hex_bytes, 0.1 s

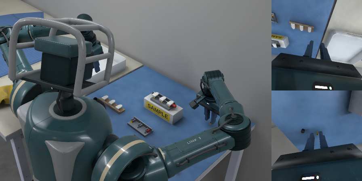R 308 867 1021, 12 98 13, -70 -1 71, 18. L -157 745 1194, 13 98 13, -69 0 72, 24. Base. Camera 903, 1 58 81, 100 -2 0

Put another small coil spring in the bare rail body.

7FF80583F800800800DA0800800800800800800C8F800800800
